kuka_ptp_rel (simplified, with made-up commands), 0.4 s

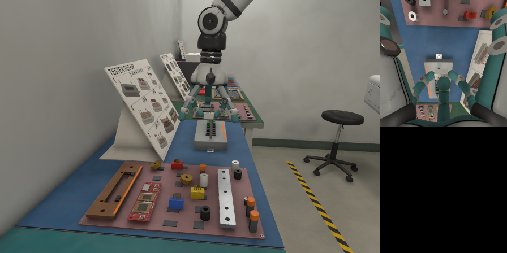R joints -7 30 106 1 42 40, 581 65 127, 2 1 -100, 83 -56 1, 89, tips 0 -119 127, 110 -36 130, 10 15 145, 13 -17 93, -27 -8 146. Torso joints 694. Camera 358 720 322, 37 -87 -32, -92 -40 2

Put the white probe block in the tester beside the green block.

PTP_REL {A1 10.66, A2 2.95, A3 -5.43, A4 -0.26, A5 3.51, A6 -9.25}
GRIP(87.7)
